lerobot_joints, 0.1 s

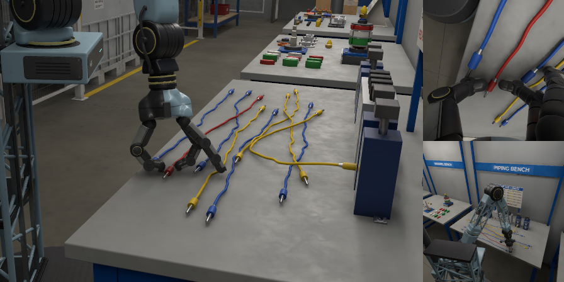R joints 40 32 -6 139 -6 -2 -44, 379 -349 848, 10 -18 -98, 99 10 8, 19, tips 0 -23 157, 30 107 170, 0 20 161, -30 106 171. Torso joints 522. Base. Camera 368 -1426 1293, 9 94 -33, 100 -8 4
{"j1.pos": 40.4, "j2.pos": 31.6, "j3.pos": -6.1, "j4.pos": 138.7, "j5.pos": -6.5, "j6.pos": -1.5, "j7.pos": -44.1, "grip.pos": 13, "thumb_x.pos": 0.0, "thumb_y.pos": -23.1, "thumb_z.pos": 157.5, "index_x.pos": 30.3, "index_y.pos": 107.0, "index_z.pos": 169.8, "middle_x.pos": 0.0, "middle_y.pos": 19.6, "middle_z.pos": 160.6, "ring_x.pos": -30.3, "ring_y.pos": 105.7, "ring_z.pos": 170.9, "t1.pos": 522.3, "forward.pos": 0.0, "left.pos": 0.0, "turn_left.pos": 0.0}

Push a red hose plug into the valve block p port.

{"j1.pos": 38.1, "j2.pos": 32.2, "j3.pos": -8.1, "j4.pos": 138.5, "j5.pos": -6.1, "j6.pos": -1.4, "j7.pos": -43.9, "grip.pos": 12, "thumb_x.pos": 0.0, "thumb_y.pos": -23.0, "thumb_z.pos": 156.9, "index_x.pos": 30.3, "index_y.pos": 106.6, "index_z.pos": 170.0, "middle_x.pos": 0.0, "middle_y.pos": 19.8, "middle_z.pos": 160.5, "ring_x.pos": -30.3, "ring_y.pos": 105.4, "ring_z.pos": 170.9, "t1.pos": 522.1, "forward.pos": 0.0, "left.pos": 0.0, "turn_left.pos": 0.0}
